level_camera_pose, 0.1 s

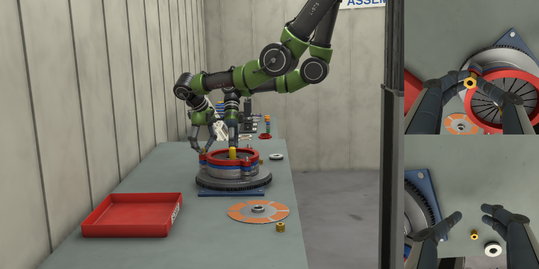R 100 442 1855, 0 100 0, 14 0 99, 34, tips 0 -26 146, 12 25 146, -12 26 146. L -21 390 1628, -7 100 -5, 84 9 53, 10, tips 0 14 143, 12 -12 145, -12 -14 146. Base. Camera 519, -1 20 98, 100 6 0
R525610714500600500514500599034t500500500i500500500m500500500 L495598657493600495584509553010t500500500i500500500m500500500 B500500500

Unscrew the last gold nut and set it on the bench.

Ri500501500 L495596657498600493532507594000t500471482i500521489m500526486
